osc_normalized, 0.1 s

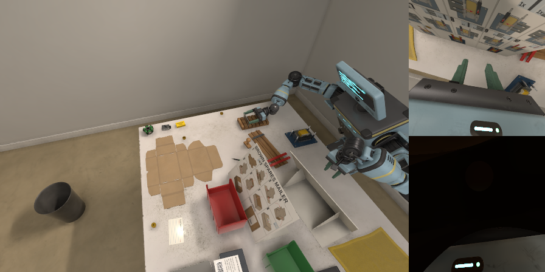R 732 -293 65, 98 10 -18, -10 100 1, 96. L 506 321 221, 0 -1 -100, 28 -96 1, 40. Base. Camera 1188 733 1107, -7 -65 -75, -99 15 -3

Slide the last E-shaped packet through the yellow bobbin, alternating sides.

[0.000, -0.001, 0.004, 0.000, 0.000, 0.000, -0.49, 0.000, 0.000, 0.000, 0.000, 0.000, 0.000, 0.27, 0.000, 0.000, 0.000]
